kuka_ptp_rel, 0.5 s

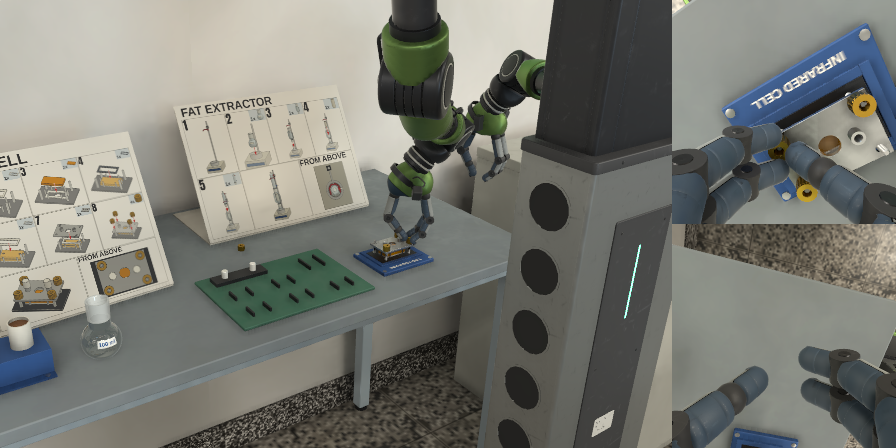R joints 21 -19 106 28 -58 132, 389 -290 142, 0 0 -100, -95 -32 0, 20, tips 0 -19 146, 12 18 146, -12 18 146. L joints -54 13 57 -36 -87 -65, 365 -72 53, -5 0 -100, 58 81 -3, 0, tips 0 10 145, 12 -10 147, -12 -3 144. Torso joints 803. Base. Camera -678 854 681, 75 -53 -40, -57 -82 2

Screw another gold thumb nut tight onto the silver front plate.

R: PTP_REL {A1 -0.04, A2 0.08, A3 -0.08, A4 -0.03, A5 -0.01, A6 0.05}
R: GRIP(20.5)
L: PTP_REL {A1 2.73, A2 -10.19, A3 12.70, A4 6.67, A5 35.33, A6 -54.76}
L: SET_thumb({thumb_x 0.0, thumb_y 1.3, thumb_z 0.6})
L: SET_index({index_x 0.0, index_y 1.6, index_z 0.2})
L: SET_middle({middle_x 0.0, middle_y -1.2, middle_z 1.0})
